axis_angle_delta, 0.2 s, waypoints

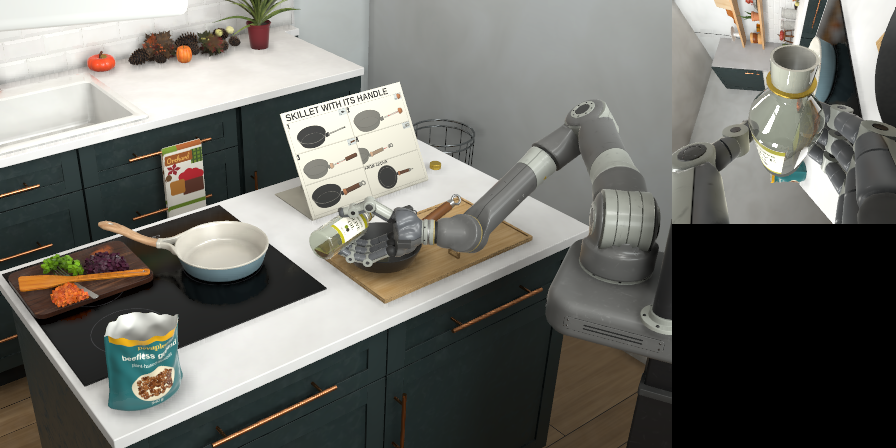R 669 5 1059, 94 34 -2, -1 -3 -100, 64, tips 0 -44 176, 30 39 178, 0 43 178, -30 43 178. Base. Camera -103 1642 2099, 38 -78 -49, -90 -44 0

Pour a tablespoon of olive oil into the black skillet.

position: 0.2 0.9 0.2; rotation: -0.98 0.22 0.00 6.3; gripper: 5.0; thumb: 0.0 2.3 -0.5; index: 0.0 -1.0 -0.1; middle: 0.0 -1.6 -0.3; ring: 0.0 -1.4 -0.2
base: 0.0 0.0 -0.1
